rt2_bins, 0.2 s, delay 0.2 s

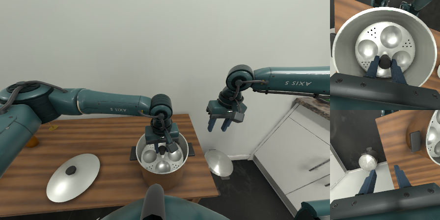R 401 -236 222, 1 1 -100, 4 100 1, 46. L 366 -14 156, 0 0 -100, -7 100 0, 30. Base. Camera 115 -6 551, 79 -6 -62, -7 -100 0

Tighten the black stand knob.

0 128 128 128 128 128 128 149 128 128 128 127 127 41 251 128 128 128
